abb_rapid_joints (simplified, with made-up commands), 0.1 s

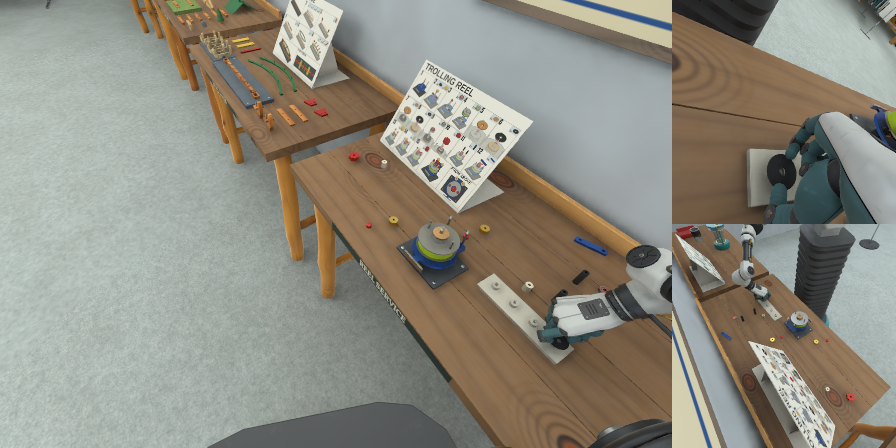R joints -19 70 77 114 -73 -107, 240 -526 873, 0 0 -100, 17 98 0, 18, tips 17 24 107, 17 68 108, 6 44 64, -10 41 57, -22 41 52. Torso joints 456. Base. Camera 66 -21 1555, 64 -11 -76, -18 -98 0
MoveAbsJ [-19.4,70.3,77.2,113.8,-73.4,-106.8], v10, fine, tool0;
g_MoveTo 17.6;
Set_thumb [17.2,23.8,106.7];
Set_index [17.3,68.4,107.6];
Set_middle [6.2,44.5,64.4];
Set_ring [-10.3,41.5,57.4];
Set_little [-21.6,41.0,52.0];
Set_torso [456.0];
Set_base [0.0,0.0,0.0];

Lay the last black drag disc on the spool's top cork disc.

MoveAbsJ [-24.7,77.2,80.6,121.7,-69.0,-106.4], v400, fine, tool0;
g_MoveTo 2.6;
Set_thumb [17.3,26.6,105.4];
Set_index [18.1,64.2,106.1];
Set_middle [6.2,44.7,64.3];
Set_ring [-10.6,41.7,57.2];
Set_little [-21.0,40.3,52.5];
Set_base [0.1,0.0,0.0];
